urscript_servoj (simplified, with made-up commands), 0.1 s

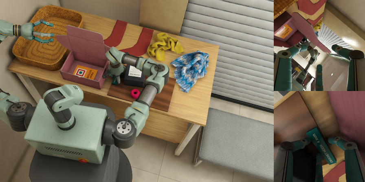R joints 82 22 -97 94 -131 97 -161, 516 -80 829, 6 -2 -100, 91 42 5, 56, tips 0 -36 147, 31 18 147, -32 18 146. L joints 68 64 -58 80 -57 75 -23, 571 294 1084, 32 -90 -29, 91 21 36, 77, tips 0 47 146, 40 -23 147, -40 -23 147. Torso joints 341. Base. Camera -284 -287 2128, 49 5 -87, 16 -99 4
right: servoj([1.4388, 0.3913, -1.6905, 1.6372, -2.2876, 1.6902, -2.8114])
right: rq_move(155)
right: set_thumb([0.000, -0.036, 0.147])
right: set_index([0.031, 0.018, 0.147])
right: set_middle([-0.032, 0.018, 0.146])
left: servoj([1.1824, 1.1178, -1.0036, 1.3944, -0.9964, 1.3055, -0.3933])
left: rq_move(118)
left: set_thumb([0.000, 0.047, 0.146])
left: set_index([0.040, -0.023, 0.147])
left: set_middle([-0.040, -0.023, 0.147])
set_torso([0.341])
set_base([0.000, 0.000, 0.0000])

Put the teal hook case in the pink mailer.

right: servoj([1.4331, 0.3979, -1.6827, 1.6414, -2.2868, 1.6837, -2.8115])
right: set_thumb([0.000, -0.035, 0.147])
right: set_middle([-0.031, 0.018, 0.146])
left: servoj([1.1824, 1.1180, -1.0033, 1.3953, -0.9962, 1.3047, -0.3930])
left: rq_move(116)
left: set_thumb([0.000, 0.046, 0.147])
set_base([0.000, 0.000, -0.0002])
